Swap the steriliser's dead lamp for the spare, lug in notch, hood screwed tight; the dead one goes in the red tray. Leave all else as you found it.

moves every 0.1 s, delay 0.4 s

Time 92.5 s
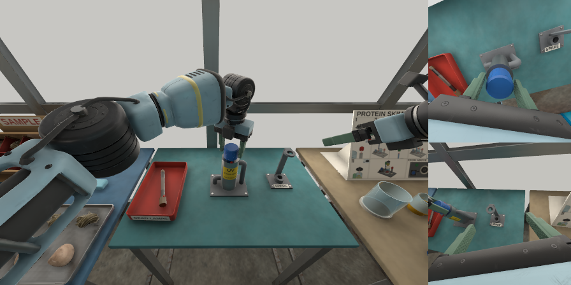C536 R590556331479572566595500531110e643553240 L519582344500600500594500465060e457531296 E502536

L500499500500446499500
L500499500500450499500
L500500500500469500500
hold
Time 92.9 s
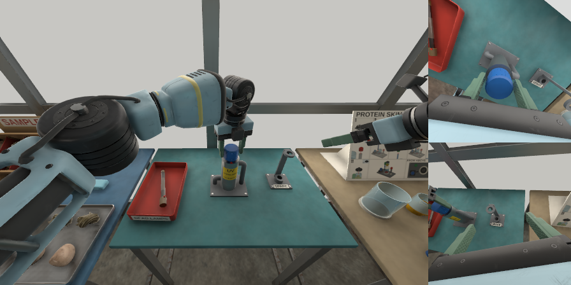C536 R590557331479572566595500531110e643553240 L519582344500600500590500543060e457530296 E502536

hold
L500500500500500500460
L500500500500500500460
L500500500500500500460
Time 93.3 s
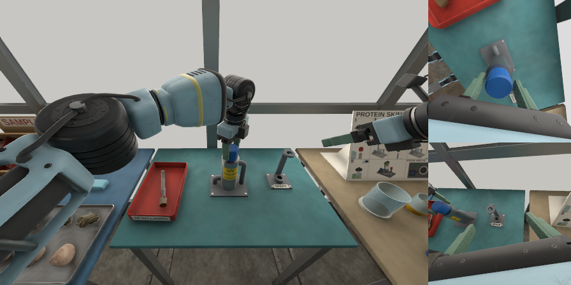C536 R590557331479572566595500531110e643553240 L519582344500600500559500580060e458530296 E502536

L501500501500500499460
L501500501500504499490
L501500501500523500490
L501500501500543500490
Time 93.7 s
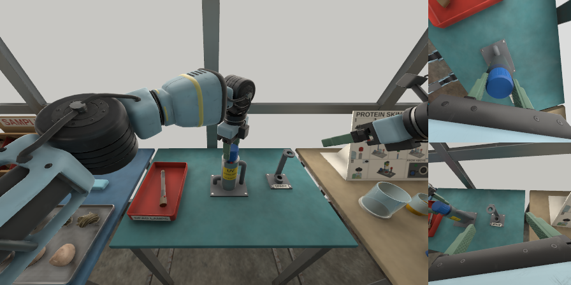C536 R590557331479572566595499531110e643553240 L519582344499600500559500581050e458530296 E502536

L500500501500552500500
L500500501500554501500
L500500501501554501500
L500500501501554502500
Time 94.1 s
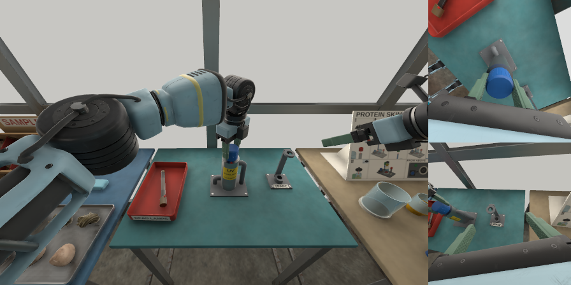C536 R590557331479572566595499531110e643553240 L519582344500600500582500557049e457530296 E502536

L500500501501554502500
L500500501501553502500
L500500501502553502500
L500500501502554502500
